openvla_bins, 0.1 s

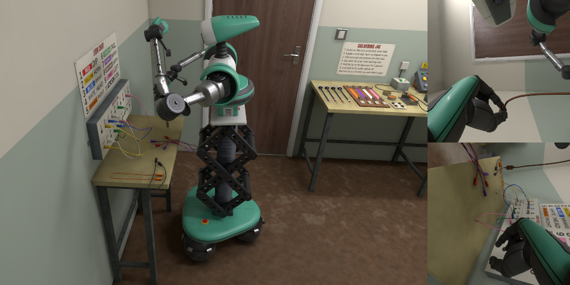R -355 -275 1981, -70 64 33, 5 50 -86, 10, tips 15 29 124, 15 65 126, 6 44 74, -10 40 66, -22 39 60. L -282 -533 1570, -53 -8 84, -65 68 -34, 0, tips 16 -35 124, 16 -56 126, 6 -45 63, -10 -43 56, -22 -42 51. Base. Camera 1768, 4 -85 -52

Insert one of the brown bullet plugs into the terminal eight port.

125 116 142 128 134 136 26 128 128 128 128 128 128 128 128 128 128 128 128 128 128 128 124 120 144 121 126 134 0 128 128 128 128 128 128 128 128 128 128 128 128 128 128 128 128 128 128
